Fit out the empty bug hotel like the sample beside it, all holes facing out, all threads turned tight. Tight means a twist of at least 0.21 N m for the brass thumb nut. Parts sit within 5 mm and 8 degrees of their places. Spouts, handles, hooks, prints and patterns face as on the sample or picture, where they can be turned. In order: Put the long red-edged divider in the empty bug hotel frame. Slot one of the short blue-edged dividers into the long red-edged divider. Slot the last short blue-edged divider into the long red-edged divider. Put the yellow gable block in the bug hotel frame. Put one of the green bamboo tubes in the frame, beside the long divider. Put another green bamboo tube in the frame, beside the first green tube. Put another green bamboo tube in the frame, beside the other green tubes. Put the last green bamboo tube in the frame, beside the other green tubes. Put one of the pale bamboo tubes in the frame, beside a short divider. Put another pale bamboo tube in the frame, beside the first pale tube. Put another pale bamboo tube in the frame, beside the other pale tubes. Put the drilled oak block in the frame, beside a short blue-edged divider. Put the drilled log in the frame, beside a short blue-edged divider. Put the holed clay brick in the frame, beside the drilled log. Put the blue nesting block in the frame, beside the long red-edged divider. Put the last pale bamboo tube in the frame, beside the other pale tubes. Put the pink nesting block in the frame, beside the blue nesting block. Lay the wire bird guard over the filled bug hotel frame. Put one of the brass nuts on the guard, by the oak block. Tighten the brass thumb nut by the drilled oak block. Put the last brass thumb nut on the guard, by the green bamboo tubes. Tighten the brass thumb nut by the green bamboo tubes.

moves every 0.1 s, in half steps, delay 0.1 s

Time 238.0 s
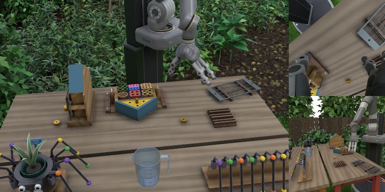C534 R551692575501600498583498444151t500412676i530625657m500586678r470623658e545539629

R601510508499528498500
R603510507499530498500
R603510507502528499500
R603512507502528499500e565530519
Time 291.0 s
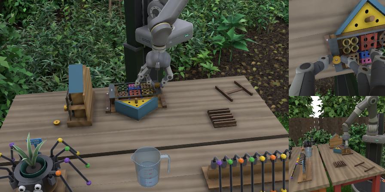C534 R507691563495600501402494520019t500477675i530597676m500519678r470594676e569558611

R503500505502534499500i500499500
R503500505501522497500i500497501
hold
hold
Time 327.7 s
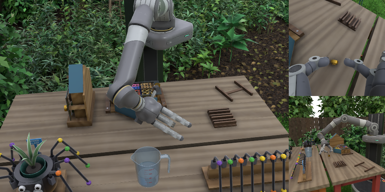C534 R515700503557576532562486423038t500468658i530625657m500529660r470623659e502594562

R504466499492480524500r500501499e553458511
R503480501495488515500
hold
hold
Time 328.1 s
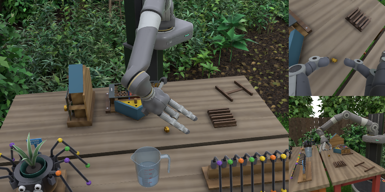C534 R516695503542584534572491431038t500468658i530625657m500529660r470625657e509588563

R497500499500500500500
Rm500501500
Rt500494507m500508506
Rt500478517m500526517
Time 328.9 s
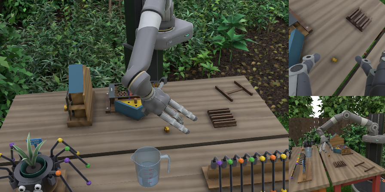C534 R515695503542584534572491432139t500421679i530625657m500582680r470625657e509588563

Rt500491497
hold
R500500500500498500500t500502499m500495500
R500500500496492501500t500511499m500488500
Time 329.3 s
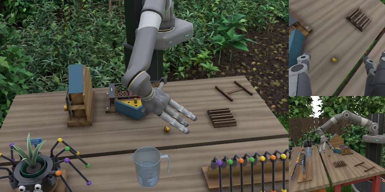C534 R515695503542584534572491432153t500408676i530625657m500591678r470625657e509589563

R500500500491482504500t500511500m500488500
R500500500488476503500t500510499m500489499
R500502500486472504500t500508500m500489500
R499504498486470504500t500507500m500489500
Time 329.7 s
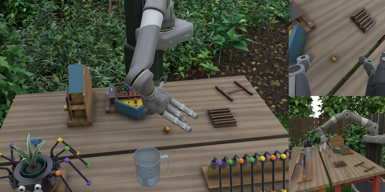C534 R515695503535588533582488444130t500421676i530625657m500575678r470625657e511586564

R501502497485472503500t500506500m500488500
R499504498486472504500t500507500m500488500
R497504499484470505500t500507500m500488500
R498506501484470505500t500508499m500488500
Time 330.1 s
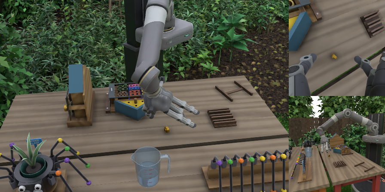C534 R515696503525592530593486465108t500429676i530625657m500560678r470625657e513582566

R498506501486472504500t500509500m500488500
R499506498485472503500t500509500m500488500
R499506498485470503500t500509500m500488500
R498506501486472504500t500510500m500488500
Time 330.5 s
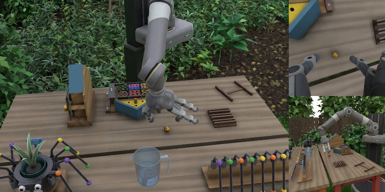C534 R514698502517596524598485489084t500438676i530625657m500545678r470625657e515578569

R498508501484472505500t500510500m500495500
R497508499484470505500t500509500m500495500
R498508501486472504500t500511500
R497508499485472503500t500512500m500497500
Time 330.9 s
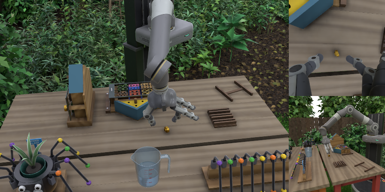C534 R513700502509598516598489513065t500449676i530625657m500537678r470625657e516574572

R497510499485472503500t500512500
R498510501486472504500t500501499m500496499r500499501
R498510501486474504500t500503499i500497503m500492498r500496504
R498506501488480503500i500500499m500499500r500499500
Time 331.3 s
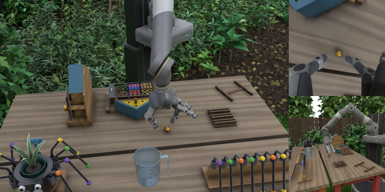C534 R513702502504600506593494535052t500459676i530625657m500533678r470625657e516570574

R498504501492486503500t500506500i500499501m500497500r500499501e505492508
R500504500496492501500t500503500i500502498m500504501r500503497
Rt500503500
R500498500500500500500t500501500
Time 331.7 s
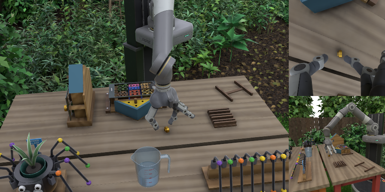C534 R513703502502600501590497544046t500462676i530624658m500532678r470622660e516569575

Ri500503497r500504496
R500502500m500501500
R497512502
R498522504r500503497
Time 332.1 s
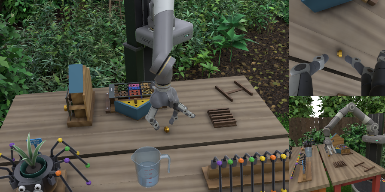C534 R512704502502600501590497544048t500463676i530622659m500534678r470622660e516569575

R499526503
R498522501
R497514499
R496506498r500503497
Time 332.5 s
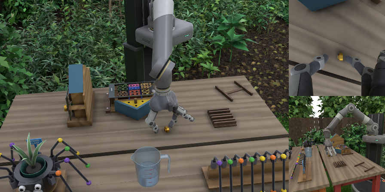C534 R512709502502600501590497544048t500463676i530622659m500534678r470621660e516572573

R495502496
R493502497
R492500498r500503497
R492500496
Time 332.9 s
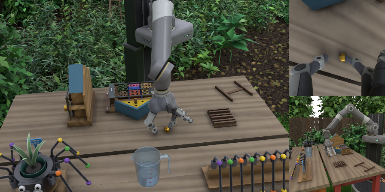C534 R511709502502600501590497544048t500463676i530622659m500534678r470620661e515573573

R492500496r500503497
R493500497r500503497
R493498497r500503497
R493498497r500503497
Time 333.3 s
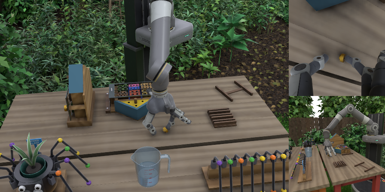C534 R509709501502600501590497544048t500463676i530622659m500534678r470618663e514573572

hold
hold
hold
R508502502499492503500r500506495
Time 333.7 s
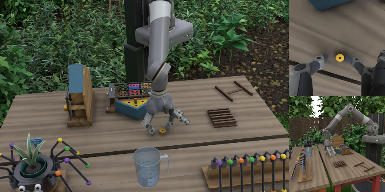C534 R508709501502600501590497544048t500463676i530622659m500534678r470616665e514573572

R515504505499484503500
R516506506499482503500
R511506505498486504500r500505496
R504504502498492501500r500505496
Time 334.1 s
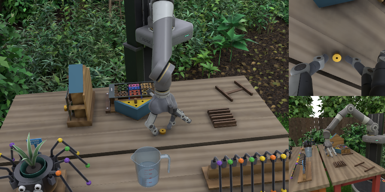C534 R511711502500600500584500555048t500463676i530622659m500534678r470619662e516573572

Rr500505496
Rr500504496
hold
R503500501t500504500i500502498m500496500r500502498
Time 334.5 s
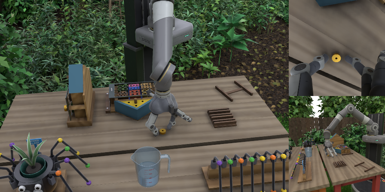C534 R511711502500600500583500556048t500463676i530622659m500534678r470622660e515573572

R500504500m500495500
R500506500t500504500m500495500
Rt500504500m500495500
Rt500504500m500495500
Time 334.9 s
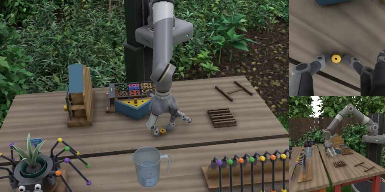C534 R511711502500600500583500556038t500467676i530621660m500529678r470621660e515573572

Rt500504500m500495500
Rt500504500m500495500
Rt500504500m500495500
Rt500504500m500495500
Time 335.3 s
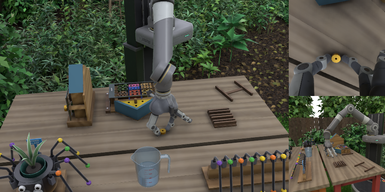C534 R511711502500600500583500556028t500472675i530621660m500523678r470621660e515573572

Rt500504500m500495500
Rt500504500m500495500
Rt500504499i500502498m500493498r500502498
Rt500509497i500499501m500485494r500499501
